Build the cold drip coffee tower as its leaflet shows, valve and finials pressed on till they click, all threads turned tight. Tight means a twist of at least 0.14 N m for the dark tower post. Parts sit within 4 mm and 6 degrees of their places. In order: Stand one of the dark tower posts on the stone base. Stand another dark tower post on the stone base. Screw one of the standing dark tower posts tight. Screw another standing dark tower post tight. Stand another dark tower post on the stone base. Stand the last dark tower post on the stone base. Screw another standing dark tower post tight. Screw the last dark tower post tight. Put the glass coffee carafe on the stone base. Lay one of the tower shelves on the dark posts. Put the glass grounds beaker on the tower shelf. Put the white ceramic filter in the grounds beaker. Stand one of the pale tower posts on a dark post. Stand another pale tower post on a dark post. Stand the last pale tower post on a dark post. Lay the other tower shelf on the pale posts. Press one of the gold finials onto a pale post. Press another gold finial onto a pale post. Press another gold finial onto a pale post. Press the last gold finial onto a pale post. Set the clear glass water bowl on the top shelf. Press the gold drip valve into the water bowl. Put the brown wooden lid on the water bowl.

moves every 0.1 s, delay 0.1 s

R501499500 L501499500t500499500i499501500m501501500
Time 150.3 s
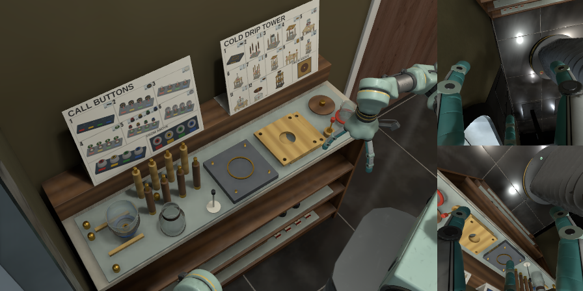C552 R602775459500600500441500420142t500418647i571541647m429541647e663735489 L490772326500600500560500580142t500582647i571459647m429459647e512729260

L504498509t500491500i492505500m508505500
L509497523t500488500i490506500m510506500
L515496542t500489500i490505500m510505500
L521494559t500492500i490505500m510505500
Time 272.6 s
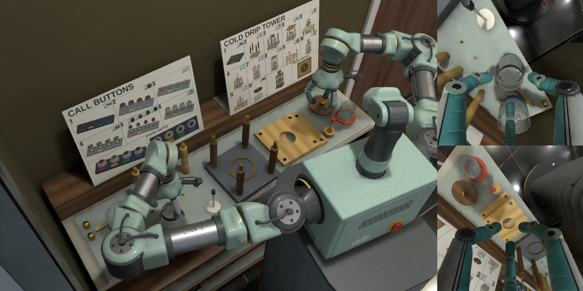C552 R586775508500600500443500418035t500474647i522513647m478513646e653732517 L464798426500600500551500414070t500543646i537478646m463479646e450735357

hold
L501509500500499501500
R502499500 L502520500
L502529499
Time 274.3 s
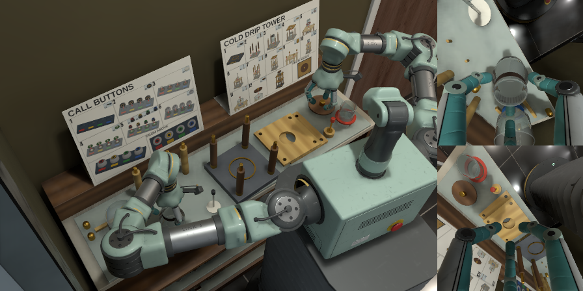C552 R586775508500600500443500418035t500474647i522513647m478513646e653732517 L464809426500600500552500414069t500543646i537478646m463479646e450736358

Lt500488500i490506500m510506500
Lt500496499i495503499m505503499
Lt500488496i484509494m516509494
Lt500476490i471517485m529516485
Lt500471487i466520480m534520480
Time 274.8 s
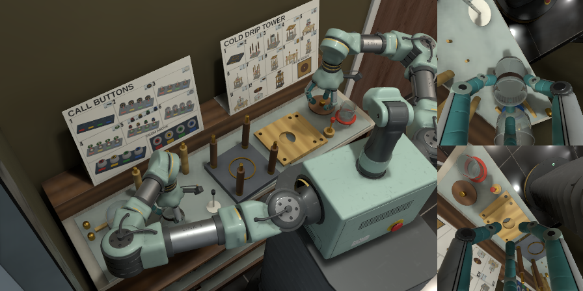C552 R586775508500600500443500418035t500474647i522513647m478513646e653732517 L464809426500600500552500414052t500534647i529483646m471483646e450736358

hold
Rt500492500i507504500m493504500 L502489499
Rt500483500i515509500m485508500 L502476500i466521480
Rt500477500i521512500m479512500 L504457502m533520480
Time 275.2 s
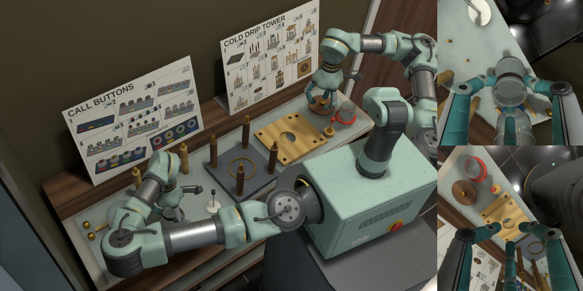C552 R586775508500600500443500418038t500472647i523513647m477514646e653732517 L464809426500600500552500414049t500533646i528483646m472484646e450736358

Rt500480500i519511500m481511500 L508440505
L515429512
L525427520
L535433530
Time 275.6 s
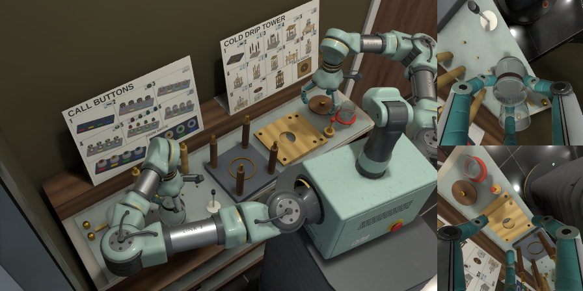C552 R586774508500600500443500418087t500448647i545526647m455526647e654732517 L466793428500600500552501414049t500533646i528483646m473484646e450733359

L544442538
L551451544
L555458547
L557462549
